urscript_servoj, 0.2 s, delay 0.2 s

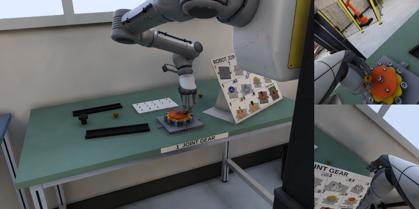R joints 46 89 -37 115 -108 66 -137, 560 -359 353, 0 0 -100, 100 0 0, 104, tips 9 -10 133, 25 112 135, 7 113 135, -11 113 131. L joints 71 32 -91 95 108 -86 -119, 483 96 72, 0 0 -100, 98 -21 0, 17, tips 16 -34 134, 27 -68 135, 5 -67 135, -11 -44 64. Torso joints 882. Base. Camera -458 552 514, 88 -30 -37, -35 -94 -5
servoj([0.8093, 1.5456, -0.6445, 2.0006, -1.8813, 1.1534, -2.3950]) # right
rq_move(0) # right
set_thumb([0.009, -0.010, 0.133]) # right
set_index([0.025, 0.112, 0.135]) # right
set_middle([0.007, 0.113, 0.135]) # right
set_ring([-0.011, 0.113, 0.131]) # right
servoj([1.2439, 0.5530, -1.5831, 1.6557, 1.8861, -1.4961, -2.0809]) # left
rq_move(213) # left
set_thumb([0.016, -0.034, 0.134]) # left
set_index([0.027, -0.068, 0.135]) # left
set_middle([0.005, -0.067, 0.135]) # left
set_ring([-0.011, -0.044, 0.064]) # left
set_torso([0.882])
set_base([0.000, 0.000, 0.0000])

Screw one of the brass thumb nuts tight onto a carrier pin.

servoj([1.2585, 0.5820, -1.5625, 1.6769, 1.9123, -1.5039, -2.0535]) # left
rq_move(187) # left
set_thumb([0.015, -0.027, 0.134]) # left
set_index([0.027, -0.075, 0.135]) # left
set_middle([0.005, -0.075, 0.135]) # left
set_ring([-0.011, -0.043, 0.066]) # left
set_base([0.000, 0.000, -0.0002])
